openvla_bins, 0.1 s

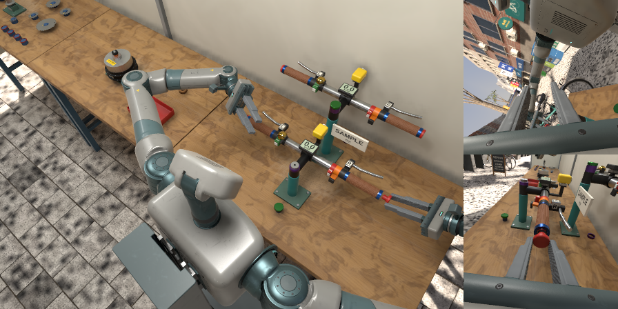R 525 156 1192, -67 -24 70, 64 -66 39, 31. L 75 -99 1212, 34 74 -58, -39 67 63, 40. Base. Camera 1279, -9 -57 -82

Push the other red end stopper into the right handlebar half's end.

127 127 129 128 128 128 0 128 128 128 128 128 128 80 128 128 128
